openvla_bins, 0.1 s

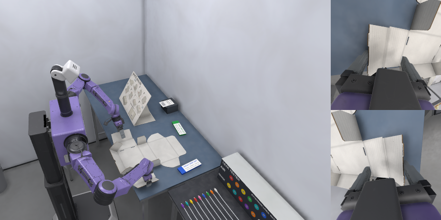R -128 431 1653, -8 53 84, 44 78 -45, 94. L -331 182 1962, 21 89 39, 41 29 -87, 94. Base. Camera 2222, 4 -79 -61

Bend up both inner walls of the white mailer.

123 110 130 126 126 130 244 135 125 111 126 126 131 244 128 128 128
